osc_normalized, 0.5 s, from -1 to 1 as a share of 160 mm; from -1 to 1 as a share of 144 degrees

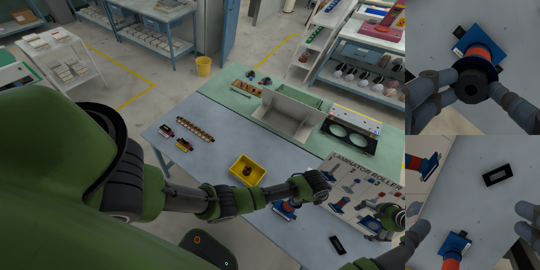R 549 -435 1081, 0 0 -100, -86 -51 0, 86, tips 0 -52 146, 12 51 147, -12 51 147. L 510 -209 1027, -5 8 -100, 55 -83 -10, 29, tips 0 24 146, 12 -23 147, -12 -21 148. Base. Camera 95 38 1826, 48 33 -81, 56 -83 0

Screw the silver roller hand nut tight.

[0.000, 0.000, 0.000, 0.000, 0.000, 0.000, -0.37, 0.000, 0.000, 0.000, 0.000, 0.000, 0.000, 0.000, 0.000, 0.000, -0.002, 0.001, -0.003, 0.001, 0.001, -0.192, 0.83, 0.000, -0.092, -0.037, 0.000, 0.066, -0.025, 0.000, 0.069, -0.026, 0.000, 0.000, 0.000]
